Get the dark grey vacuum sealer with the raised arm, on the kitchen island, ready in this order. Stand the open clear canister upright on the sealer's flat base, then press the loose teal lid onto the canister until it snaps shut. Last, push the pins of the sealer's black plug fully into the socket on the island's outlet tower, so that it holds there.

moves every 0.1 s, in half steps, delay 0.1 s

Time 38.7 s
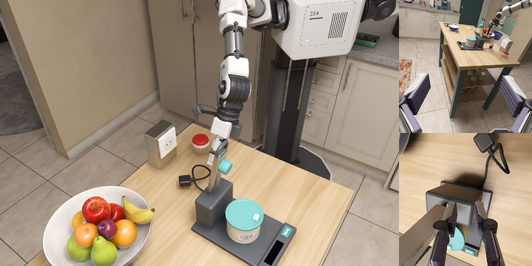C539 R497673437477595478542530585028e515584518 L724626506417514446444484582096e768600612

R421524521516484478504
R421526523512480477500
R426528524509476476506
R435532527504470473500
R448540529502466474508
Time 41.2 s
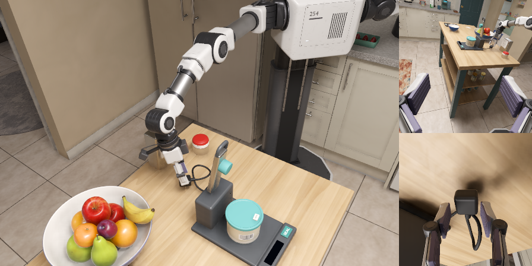C539 R476701447525597493491509599044e502622515 L723626506417514446444484582096e768600612

hold
hold
R501498502500500500476
hold
R501498504
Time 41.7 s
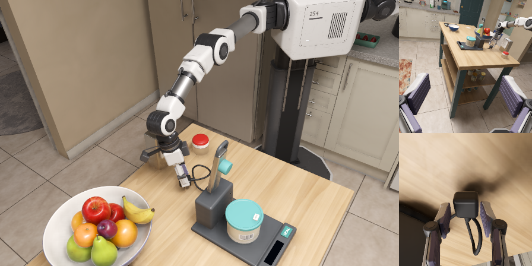C539 R477702447525597493491509599036e502623514 L723626506417514446444484582096e768600612

hold
hold
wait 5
R500470506501502504500
R498446507505504509500
R497448509512510524500
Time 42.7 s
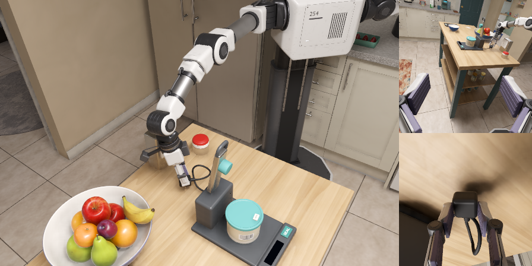C539 R476699447523597494492508599035e501616515 L723626506417514446444484582096e768600612

R494468513520516536500
R495480510522518541500
R495484510520518544500
R498486513517518547500
R499486517515518548500
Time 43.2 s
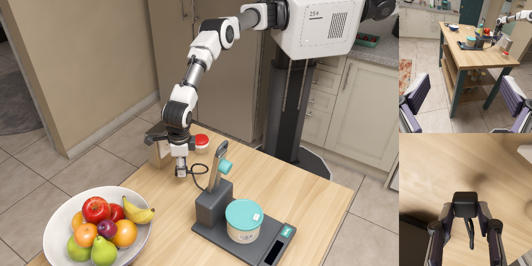C539 R475692450492599508506492600035e508607512 L723626506417514446444484582096e768600612

R503486522517518547500
R505486523517518545500
R506488525517518547500
R504490524514516544500
R501494516510510530500
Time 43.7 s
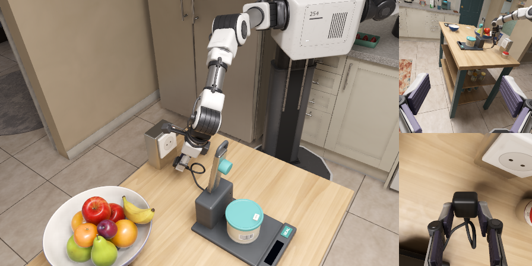C539 R476690454456586525527485595035e519605507 L723626506417514446444484582096e768600613

hold
R497498505
hold
R498498507501502502500
R500498513505506515500
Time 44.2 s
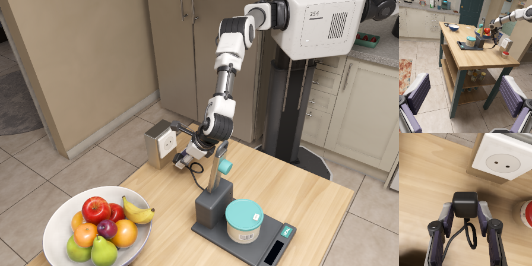C539 R476689455449581529531485594035e520606507 L723626506417514446444484582096e768600613

R500500521509510529500
R500500521512512538500
R500498521513514540500
R502496518513514540500
R502498518512514538500
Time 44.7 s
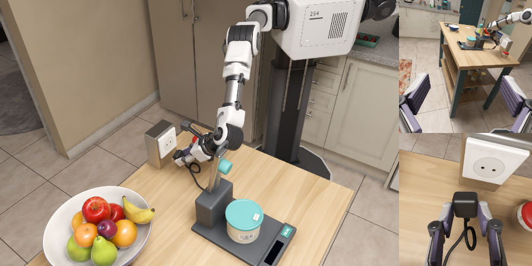C539 R476689459433562541544488589035e528615502 L724626506417514446444484582096e768600613

R502498518512514538500
R502498520513514540500
R504496524511512541500
R504496526510512539500
R500496519508508525500
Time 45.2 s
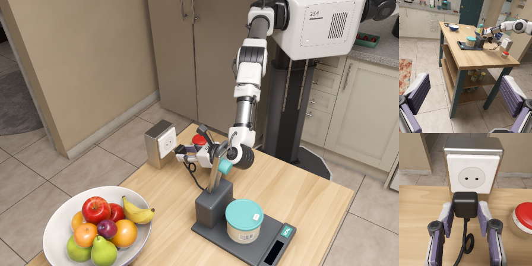C539 R478689463423533554557498582035e534632500 L724626506417514446444484582096e768600613

hold
hold
R498498507
hold
R496498508500498500500
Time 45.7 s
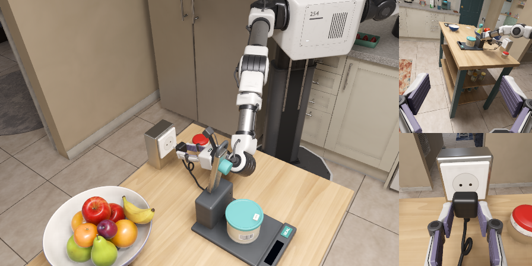C539 R478689464422526557559500581035e535635501 L723626506417514446444484582096e768600613

R484500516501494502500
R473502526501488502500
R471502528502490499500
R476500524502494499500
R481500519
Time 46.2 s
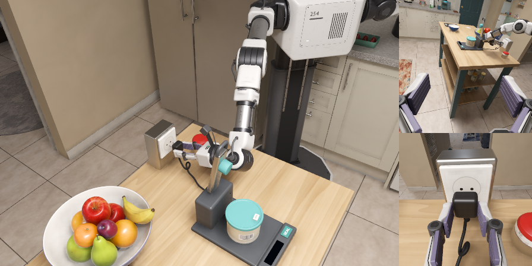C539 R474689468418525551553501585035e531626501 L724626506417514446444484582096e768600613

R484498516
hold
hold
L497496509
R493500511
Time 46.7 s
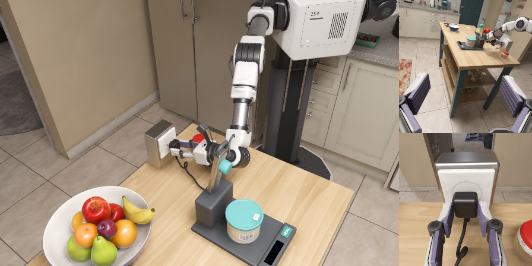C539 R472689469417525550552501585035e530624501 L724626506417514446444484582096e768600613

R491500511
R486500515
R481500519
R476500523
R474500523
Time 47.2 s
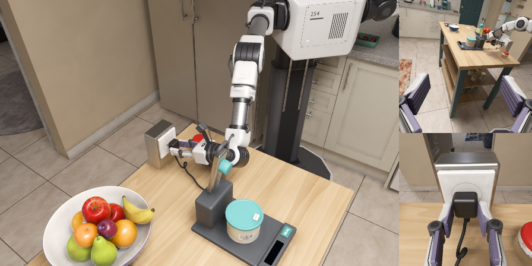C539 R471689470417525550552501585035e529623502 L724626506417514446444484582096e768600613

R474498525
R471500526
R469500529
hold
hold
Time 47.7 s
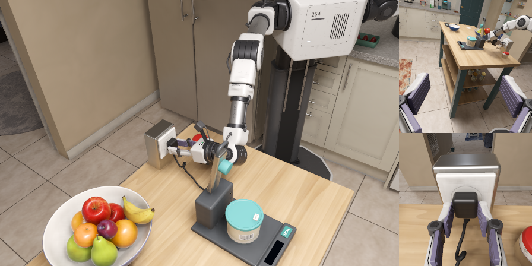C539 R469689471417525550552502586035e527622502 L724627505417514446444484582096e768600613

hold
R483500518
R490498514
R497498509
R503498503
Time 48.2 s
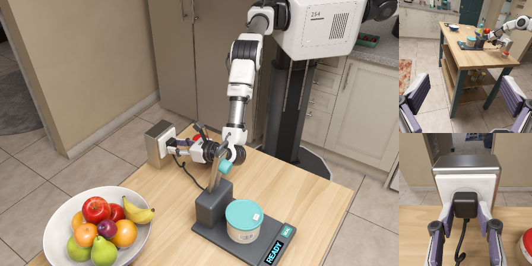C539 R469689471417525550552502585035e528622502 L723626505417514446445484582096e768601613

R504498505
R503498503
R505498503 L502498506
hold
hold
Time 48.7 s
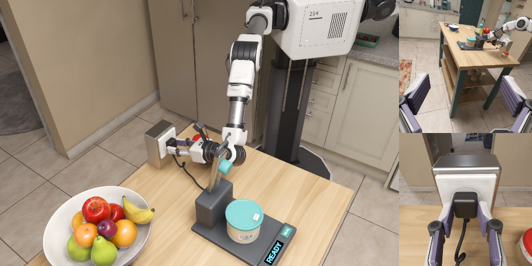C539 R469689471417525550552501585035e528624502 L723626506417514446444484582096e768601613

R505498503500502500510 L502500506
R503498503500502500517
R501498504
R496498506 L497498505
R508494498
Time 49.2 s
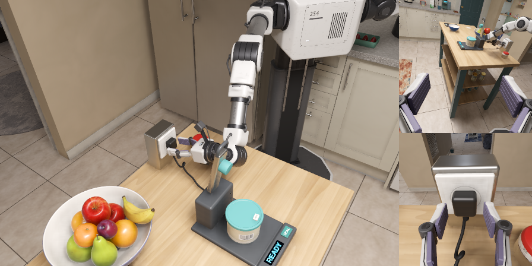C539 R470689471417524551553501585052e529624502 L724626506417514446444484582096e768600613

R525490488
R538482480
R539476477
R540462474
R536452476
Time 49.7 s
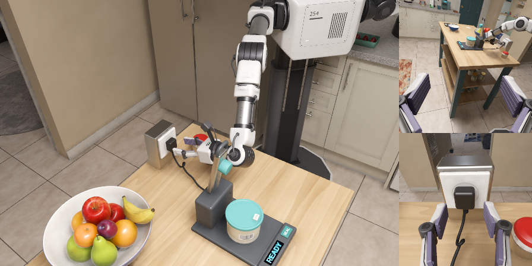C539 R478685466418525551553501585052e535623500 L724626506417514446444484582096e768600613

R533438479
R528434483
R518454490
R506482498 L497498505
hold
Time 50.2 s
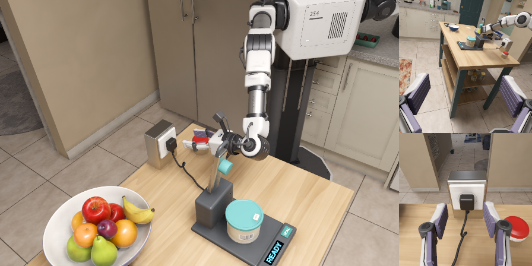C539 R485672461418525551553501585052e538617500 L724626506417514446444484582096e768600613

hold
R497500503
hold
R497498503
hold
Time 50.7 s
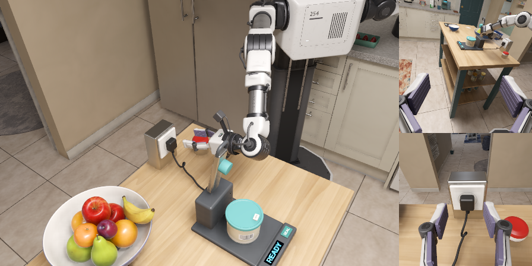C539 R485672461418525551553501585052e538617500 L723626506417514446444484582096e768600613

hold
hold
hold
hold
hold
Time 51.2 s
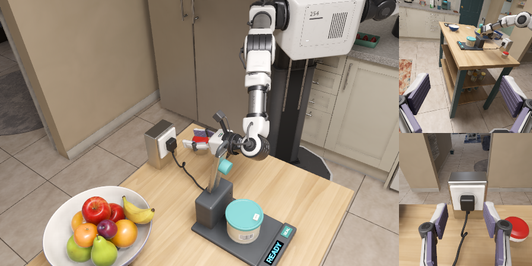C539 R484672461418524551553501585052e538617500 L723626506417514446444484582096e768600613

hold
hold
hold
hold
hold
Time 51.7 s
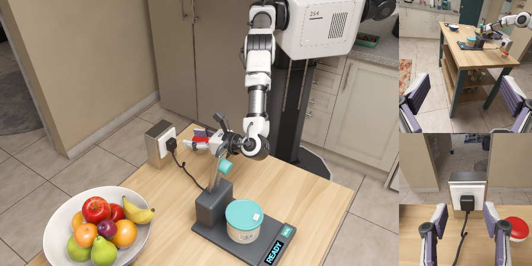C539 R485672461418524551553501585052e538617500 L724626506417514446444484582096e768600613

done
